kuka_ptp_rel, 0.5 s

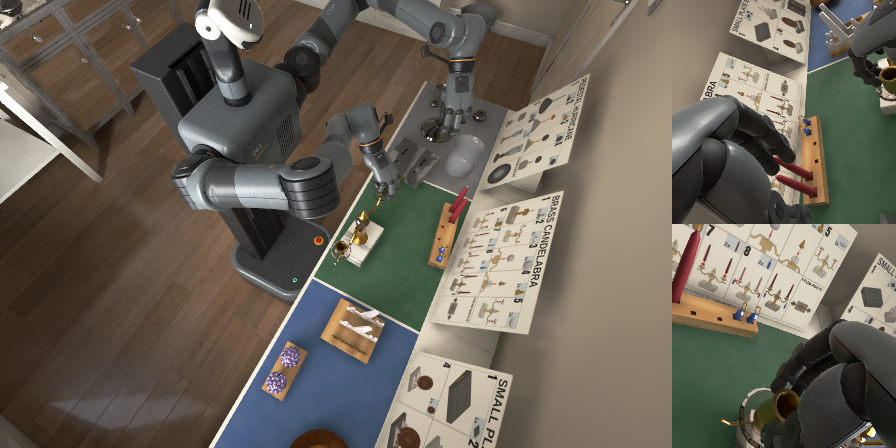R joints 115 22 -94 118 82 -93 146, 414 108 190, 1 -3 -100, 88 -48 2, 24, tips 16 26 124, 25 67 125, 6 67 125, -14 42 57. L joints 77 107 -61 117 128 -64 -32, 500 298 323, 3 5 -100, -50 86 3, 39, tips 17 -19 124, 26 -74 125, 6 -75 125, -13 -40 66. Torso joints 600. Base. Camera 539 -428 996, -21 40 -89, 88 47 0

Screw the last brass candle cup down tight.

R: PTP_REL {A1 -3.72, A2 19.14, A3 -7.46, A4 13.24, A5 -26.64, A6 33.25, A7 -44.84}
R: GRIP(31.4)
R: SET_thumb({thumb_x 0.2, thumb_y -3.1, thumb_z 0.2})
R: SET_index({index_x 0.1, index_y 2.2, index_z 0.1})
R: SET_middle({middle_x 0.0, middle_y 3.2, middle_z 0.3})
R: SET_ring({ring_x -0.2, ring_y 0.3, ring_z 1.4})
L: PTP_REL {A1 -0.01, A2 0.03, A3 -0.02, A4 -0.03, A5 0.05, A6 0.00, A7 -0.07}
L: GRIP(39.3)
